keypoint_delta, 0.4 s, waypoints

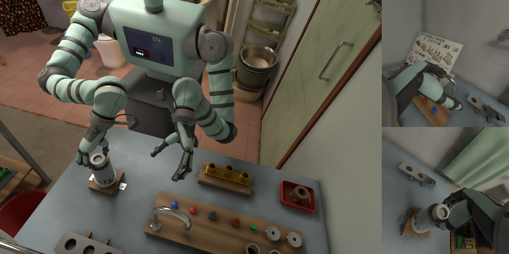R -220 546 339, 1 100 0, -64 1 -77, 32, tips 11 16 104, 19 61 105, 4 61 105. L -24 465 281, -60 57 -56, -68 0 74, 74, tips 12 4 105, 18 -82 105, 3 -83 105. Base. Camera 689, 6 75 66, 100 -9 0

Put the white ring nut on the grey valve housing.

R500501501508500495488499502t501497500i500502500m500502500 L500500500504500496498500503t500499500i500501500m500500500 B500500500
